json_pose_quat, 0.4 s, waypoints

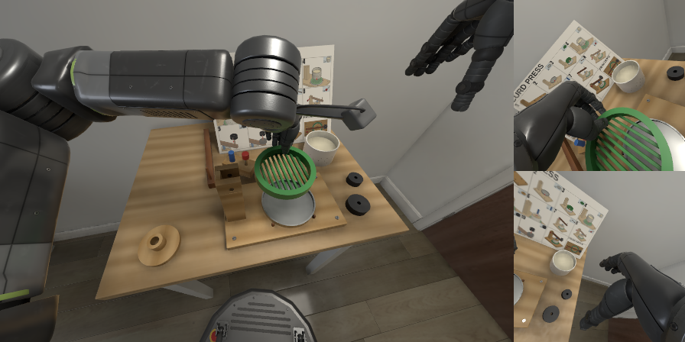R 456 -249 311, 0 0 -100, 100 0 0, 96, tips 15 -12 123, 21 106 124, 4 106 125, -13 107 122, -28 104 102. L 463 -39 166, 11 -4 -99, -96 26 -12, 3, tips 16 -37 123, 20 -56 125, 1 -53 125, -12 -47 121, -28 -51 109. Base. Head 4 40. Camera 165 4 430, 64 5 -77, 7 -100 -1
{"right": {"position": [0.456, -0.249, 0.311], "rotation": [0.001, -0.707, -0.707, 0.001], "gripper": 0.096, "thumb": [0.015, -0.012, 0.123], "index": [0.021, 0.106, 0.124], "middle": [0.004, 0.106, 0.125], "ring": [-0.013, 0.107, 0.122], "little": [-0.028, 0.104, 0.102]}, "left": {"position": [0.463, -0.039, 0.166], "rotation": [0.034, -0.607, 0.792, -0.049], "gripper": 0.003, "thumb": [0.016, -0.037, 0.123], "index": [0.020, -0.056, 0.125], "middle": [0.001, -0.053, 0.125], "ring": [-0.012, -0.047, 0.121], "little": [-0.028, -0.051, 0.109]}, "base": [0.000, 0.000, 0.000], "head": [0.070, 0.699]}

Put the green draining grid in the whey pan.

{"right": {"position": [0.456, -0.249, 0.312]}, "left": {"position": [0.459, -0.065, 0.086], "rotation": [0.035, -0.597, 0.800, -0.054], "gripper": 0.000, "thumb": [0.019, -0.076, 0.100], "index": [0.019, -0.029, 0.110], "middle": [0.005, -0.039, 0.118], "ring": [-0.012, -0.048, 0.121]}}
